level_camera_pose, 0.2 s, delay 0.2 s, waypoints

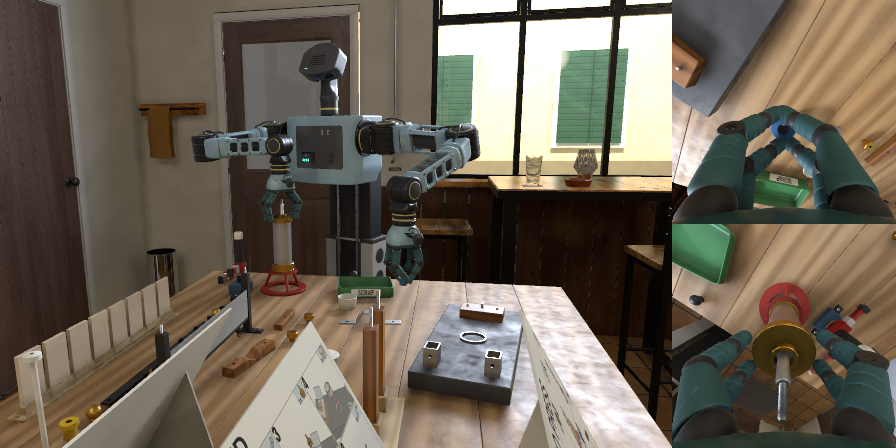R -175 273 1623, 0 100 1, -89 0 -46, 66, tips 19 -41 131, 19 42 131, -19 42 131, -19 -41 131. L 165 372 1274, 0 100 0, -95 0 -30, 0, tips 20 -1 130, 19 -8 132, -19 -2 130, -19 5 131. Base. Camera 514, 0 18 98, 100 1 0
R456568656500600501411500454066t500500500i500500500m500500500r500500500 L541593569500600500405500470000t500500500i500500500m500500500r500500500 B500500500

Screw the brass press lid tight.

R456568656500600501497501400061t500505500i500495500m500495500r500505500 Lt499494497i500513494m500508496r500491495 B500500499
